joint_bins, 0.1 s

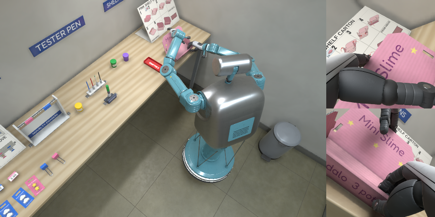R joints 86 30 -66 95 34 -46 46, 717 -47 842, 40 28 -87, 80 36 48, 5, tips 15 46 122, 21 66 125, 4 67 125. L joints 103 12 -55 64 37 -76 37, 783 95 939, 23 -3 -97, -97 7 -23, 96, tips 86 16 97, 26 -137 105, 4 -143 111. Torso joints 110. Base. Camera -481 756 2143, 48 -24 -84, -37 -93 5

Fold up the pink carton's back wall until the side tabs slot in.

135 123 126 119 142 119 121 0 128 128 128 128 127 128 128 128 128 126 132 123 140 125 128 138 255 128 128 127 128 128 128 128 128 128 128 128 128 128
